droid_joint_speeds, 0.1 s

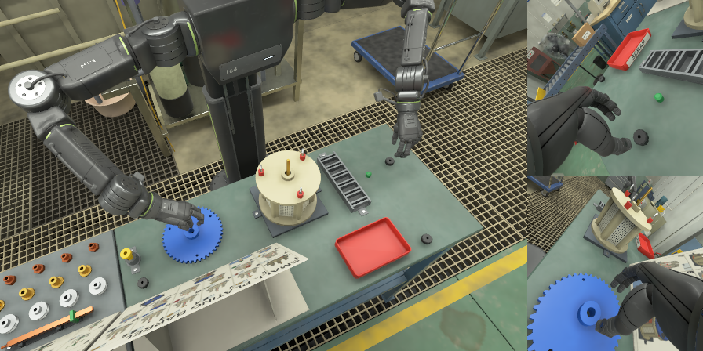R joints 90 87 -114 108 119 -45 -65, 399 -341 88, 0 0 -100, 38 92 0, 53, tips 13 7 104, 20 72 105, 5 72 105, -8 34 55, -18 33 50. L joints 94 79 -120 116 59 -32 31, 463 308 82, 0 0 -100, -92 39 0, 37, tips 12 -15 105, 20 -64 105, 6 -64 106, -9 -34 55, -18 -33 50. Torso joints 770. Base. Camera 837 -281 824, -53 21 -82, 44 90 -6

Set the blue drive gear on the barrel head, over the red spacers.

[-0.30, -0.18, -0.10, -0.22, 0.21, 0.32, -0.35, 0.35, 0.000, 0.000, 0.000, 0.000, 0.000, 0.000, 0.000, 0.000, 0.000, 0.000, 0.000, 0.000, 0.000, 0.000, 0.000, 0.00, 0.00, 0.00, 0.00, 0.00, 0.00, 0.00, 0.54, 0.000, 0.000, 0.000, 0.000, 0.000, 0.000, 0.000, 0.000, 0.000, 0.000, 0.000, 0.000, 0.000, 0.000, 0.000, 0.000, 0.000, 0.000, 0.00]
